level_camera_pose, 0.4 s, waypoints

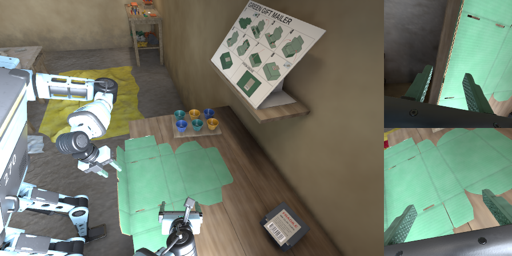R 0 659 289, -5 60 79, 100 3 4, 107. L -282 669 426, 35 93 11, 89 -37 28, 50. Base. Camera 1553, 4 69 72, 100 -6 0
R500665322495560579600503504107 L430667357535593511589463528050 B500500500

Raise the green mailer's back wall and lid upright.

R509670326501553585596523485110
